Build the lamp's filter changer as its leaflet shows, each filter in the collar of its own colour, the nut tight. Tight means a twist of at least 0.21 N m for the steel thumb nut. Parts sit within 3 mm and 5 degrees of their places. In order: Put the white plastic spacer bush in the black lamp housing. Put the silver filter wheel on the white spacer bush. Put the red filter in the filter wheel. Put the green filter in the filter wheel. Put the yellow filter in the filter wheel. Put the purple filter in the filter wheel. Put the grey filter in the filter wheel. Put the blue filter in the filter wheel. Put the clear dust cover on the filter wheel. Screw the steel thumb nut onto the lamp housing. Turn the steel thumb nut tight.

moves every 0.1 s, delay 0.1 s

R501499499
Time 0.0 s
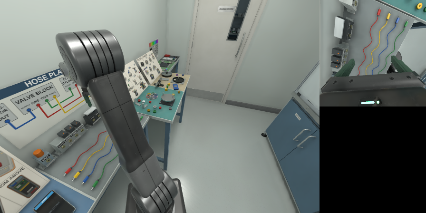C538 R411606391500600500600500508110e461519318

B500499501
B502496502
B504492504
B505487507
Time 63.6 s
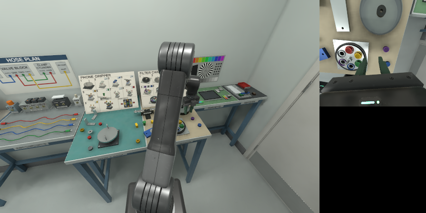C538 R550639416499600500594501533033e512532349

R522517510500509499500
R510516504501507499500
R502509501
R499502499500501500500
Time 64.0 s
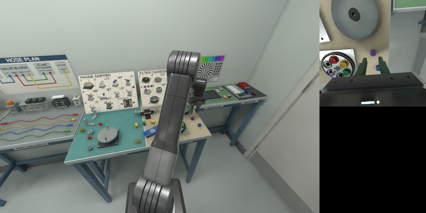C538 R559646419500600500598500521033e516537354

hold
hold
R499509500
R499519500
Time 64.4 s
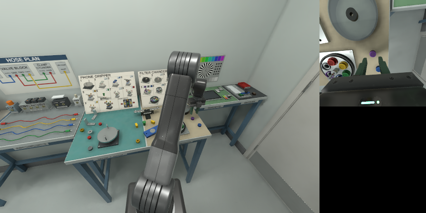C538 R559648420500600500598500521033e517538355

R499525499
R499524499
R500517499
R499510499
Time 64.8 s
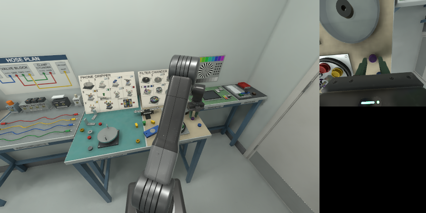C538 R559658420500600500598500521033e518542359

R499504498
hold
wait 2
R499499500500500500467
hold
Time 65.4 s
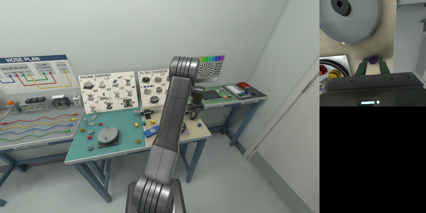C538 R559659420500600500598500521033e519542360

hold
hold
hold
hold
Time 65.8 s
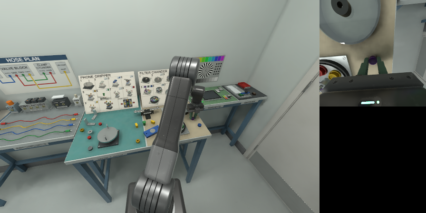C538 R559659420500600500598500521024e519542360

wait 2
R500483499
R499466499
R498454498
R494453495
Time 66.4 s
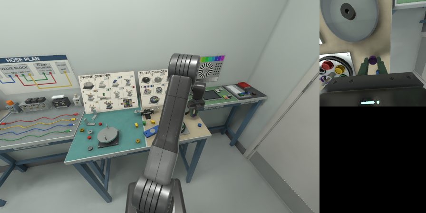C538 R559647420500600500598500521024e517537355

R482462487
R468475479
R459487473
R456494471500500500500
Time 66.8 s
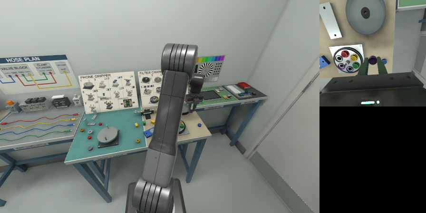C538 R547636412500600500598500521024e509527344

R456499471
R457500471
R457502471
R458506472
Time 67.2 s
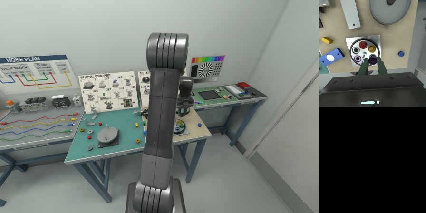C538 R528636400500600500598500521024e499520333

R465516476
R475525482
R486525490
R494519496
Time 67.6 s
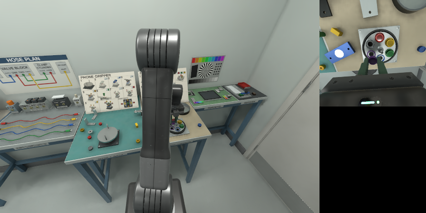C538 R517646392500600500598500521024e495519332

R498510499
hold
hold
R500499499
R500500499
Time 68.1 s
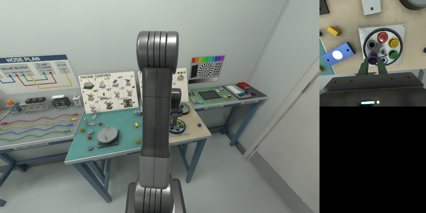C538 R516648392500600500598500521024e495520334

R500506499
R500511499
R500511499
R500509499
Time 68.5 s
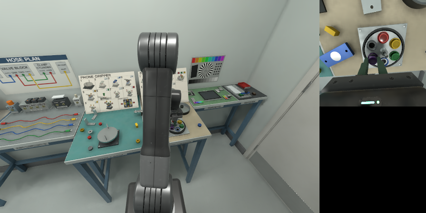C538 R517651392500600500598500521024e495522337

R500506499
R500504499
hold
hold
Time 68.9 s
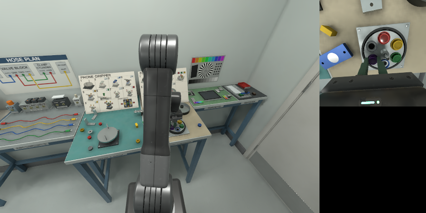C538 R517654392500600500598500521024e496522339

hold
R500499500500500500510
R500500500500500500509
R500500499
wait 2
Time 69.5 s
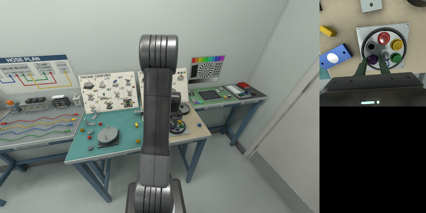C538 R517654392500600500598500521033e496522339

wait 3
R499482499
R498465499500502500500
R491455496501503500500
R481457494500503500500
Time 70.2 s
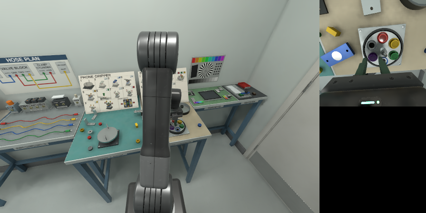C538 R516644392500600500598500519033e494518329

R466469489500504500500
R454485486500504500500
R448495484500503500500
R447499484500504500500
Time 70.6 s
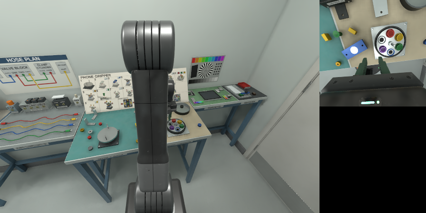C538 R500633388500600500599500514033e488514317

R447500484500504501500
R448500484500504501500
R448500483499504501500
R447500484499503501500
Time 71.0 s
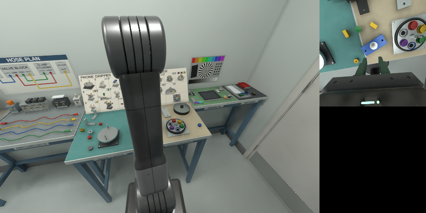C538 R477633381501600501600499508033e482512312

R447500484500503501500
R447501484500504500500
R447501484500504500500
R447500484500504501500
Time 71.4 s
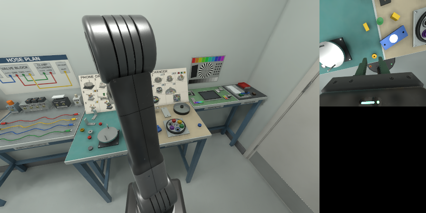C538 R455633374501600500600499502033e476513309

R447500484500504501500
R447500484500503501500
R447501484500503501500
R447501485499504501500
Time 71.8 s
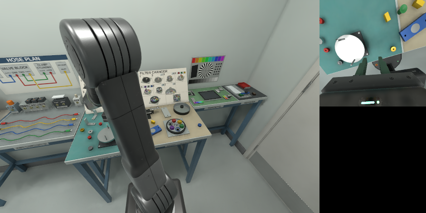C538 R429633367501600501600499496033e468514308

R447500485499504501500
R447501485500504501500
R448503484500504501500
R450507485500503501500
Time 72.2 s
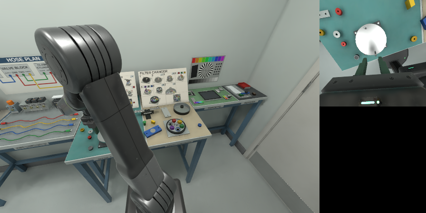C538 R409633361501600500600499491033e457517309

R459518488500503501500
R471529492500504501500
R485529496
R496522499500502501500
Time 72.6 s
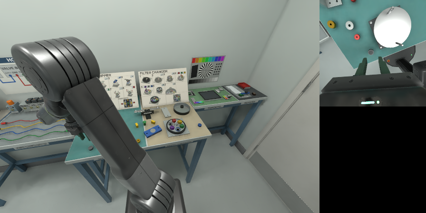C538 R393642356501600500599499486033e445523311

R501512499
hold
hold
hold
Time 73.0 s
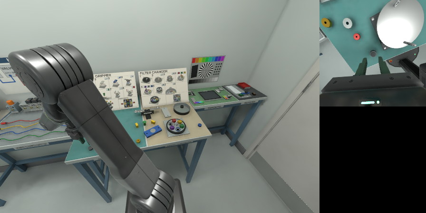C538 R393646356500600500599500485033e443524312

hold
hold
R502500501
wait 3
R502509499
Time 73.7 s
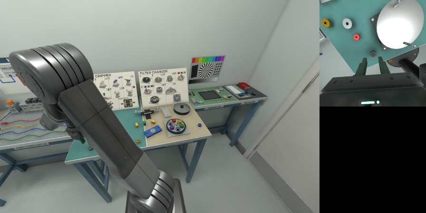C538 R393647357500600500599500485033e444524312

R502519499
R501525500
R501524500
R501518500
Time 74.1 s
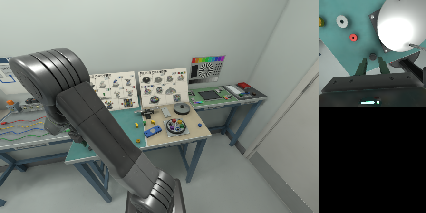C538 R393656356500600500599500485033e438528315

R501510500
hold
hold
hold
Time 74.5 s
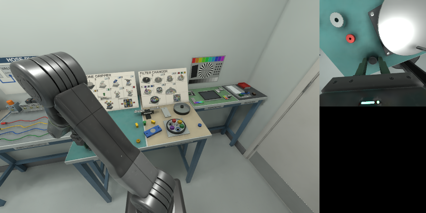C538 R393659357500600500599500485033e436529316

R501500499500500500467
hold
hold
R501499500
hold
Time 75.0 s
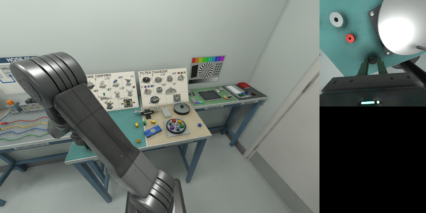C538 R393659356500600500599500485024e436529316

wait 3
R501482500
R501464500
R502452499
R504450500
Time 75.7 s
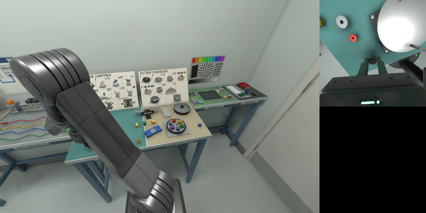C538 R393649357500600500599500485024e444524312

R517455506
R532465512
R543480516
R549492518
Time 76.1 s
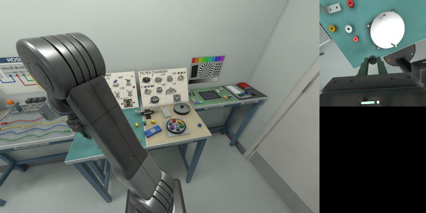C538 R402632360499600500599501485024e458517309

R551498519
R552500519
R553500519
R553500520
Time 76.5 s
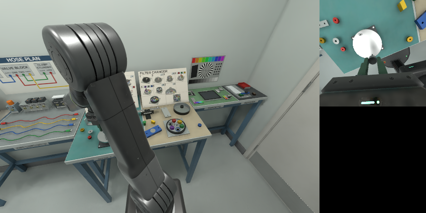C538 R424631368499600500599501485024e468514310

R552500520500500499500
R552500519
R552500519
R552500520
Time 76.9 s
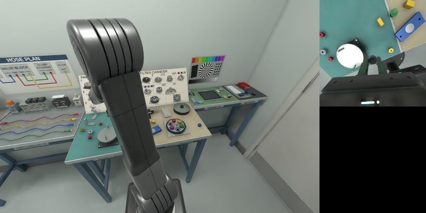C538 R447631376500600500599500485024e475513311

R552500520
R552500519
R552500519
R552500520
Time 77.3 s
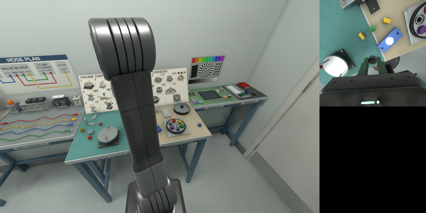C538 R471631386499600500599501485024e481513315

R552500520
R551500520
R551500520
R552501519
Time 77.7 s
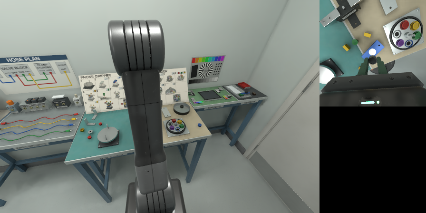C538 R491631393499600500599500485024e487515322

R551505519
R547512518
R534525514
R520535508
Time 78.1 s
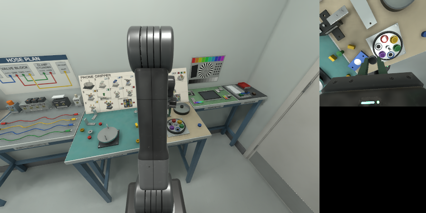C538 R511635401500600500599500485024e493519333

R509533503
R502524500
R499512499
hold
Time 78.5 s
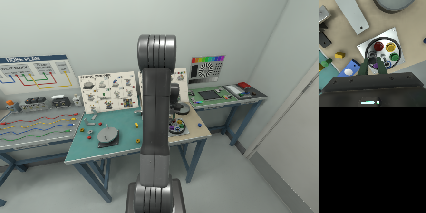C538 R515647402500600500599500485024e494523340

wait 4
R499499499
hold
hold
hold
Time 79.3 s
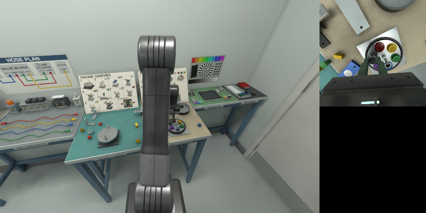C538 R515648402500600500599500485024e494523340

R500505498
R500511498
R500512499
R499510499
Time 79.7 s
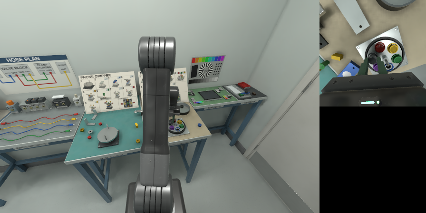C538 R515651402500600500599500485024e495525343

R499506499
R500503499
R500501499
hold
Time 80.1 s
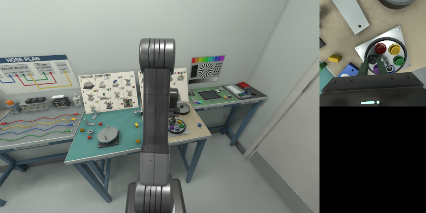C538 R515654402500600500599500485024e495525344

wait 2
R500500499500500500510
R500500499500500500509
R500499499
hold
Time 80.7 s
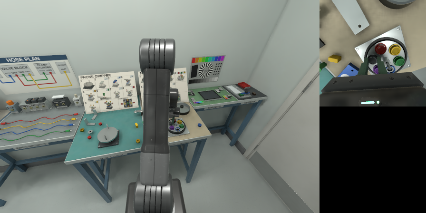C538 R515654402500600500599500485024e495526344

hold
hold
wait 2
R500483499500502500500
R501465499500503500500
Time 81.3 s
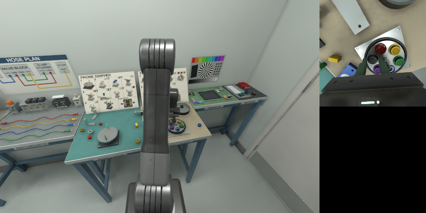C538 R515653402500600500599500484033e494525342

R505454499501504500500
R512455499500506500500
R529468500500507500500
R545483500500506500500
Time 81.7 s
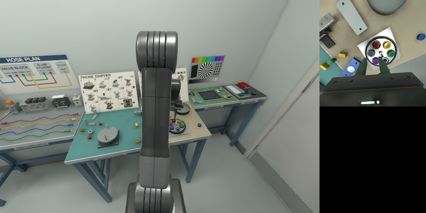C538 R519635402500600500597500477033e497519332

R553494500499506500500
R554498500499506500500
R554500500500506500500
R554500499501506500500
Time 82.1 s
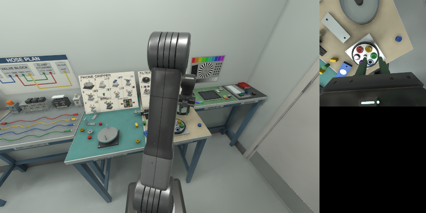C538 R541632402499600500595500468033e506522336

R554502500500506499500
R551507500500506499500
R538520500500507499500
R523530499500506499500
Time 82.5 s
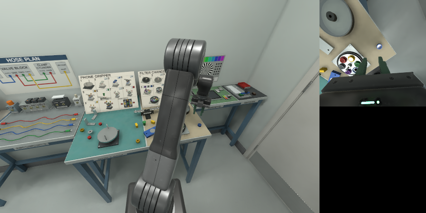C538 R564635403499600500591501459033e517528341

R509529499500505499500
R501521499
R499511499501502500500
hold
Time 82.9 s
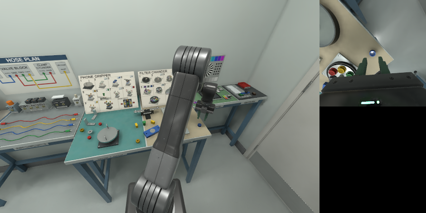C538 R568646403500600500589500454033e521532346

hold
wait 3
R498499499
hold
hold
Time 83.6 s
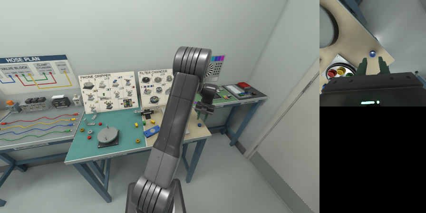C538 R568647403500600500588501453033e521532346

hold
R499508499
R499518499
R499525499
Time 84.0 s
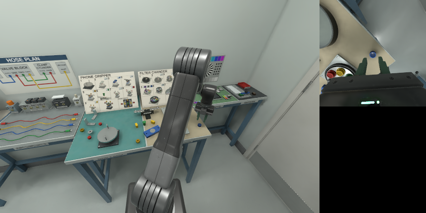C538 R568651403499600500588501453033e522533348

R499524499
R499518499
R499509499
R499503498
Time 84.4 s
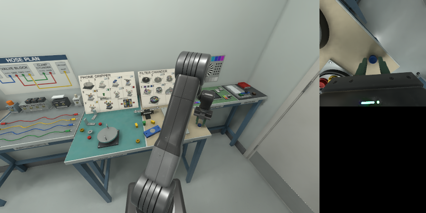C538 R567659403499600500588501453033e523537351

hold
hold
hold
R499499500500500499467
hold
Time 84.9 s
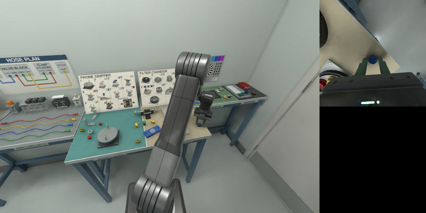C538 R567659403500600500588500453033e523537351

R499500499500500500500
hold
hold
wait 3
R499483499
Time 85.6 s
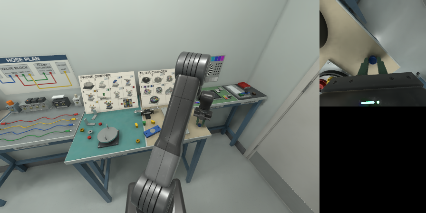C538 R568659403500600500588500453024e523537352

R499466499500501500500
R495455497500506500500
R488454495500512500500
R473464491500515500500
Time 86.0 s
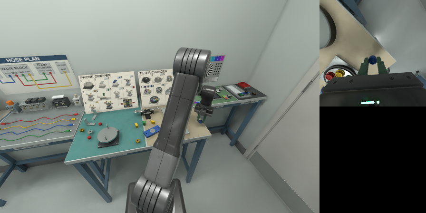C538 R566645402500600500585500448024e518529343

R459478486500517500500
R452489484500518500500
R450496483500518500500
R450501482500518500500
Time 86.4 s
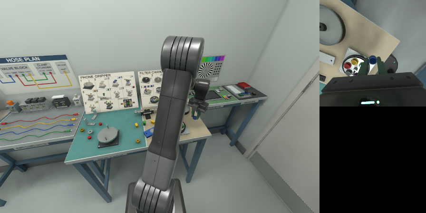C538 R549636397501600500569500428024e507521334

R452504483500517501500
R458513485500517501500
R467522488500517501500
R480523493500514500500
